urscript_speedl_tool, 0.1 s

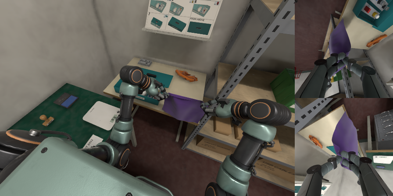R 276 451 328, -29 72 63, -72 26 -64, 0, tips 0 -13 144, 12 1 146, -12 2 146. L 91 452 404, 65 73 23, -5 -27 96, 0, tips 0 6 145, 12 -5 147, -12 -5 147. Base. Head 22 50. Camera 1490, 0 77 64, 100 0 0

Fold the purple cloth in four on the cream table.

speedl(in_tool([0.000, 0.000, 0.000, 0.00, 0.00, 0.00]), a=5) # right
rq_move(255) # right
set_thumb([0.000, 0.000, 0.000]) # right
set_index([0.000, 0.000, 0.000]) # right
set_middle([0.000, 0.000, 0.000]) # right
speedl(in_tool([0.000, 0.000, 0.000, 0.00, 0.00, 0.00]), a=5) # left
rq_move(255) # left
set_thumb([0.000, 0.000, 0.000]) # left
set_index([0.000, 0.000, 0.000]) # left
set_middle([0.000, 0.000, 0.000]) # left
set_base([0.000, 0.000, 0.00])
set_head([0.00, 0.00])
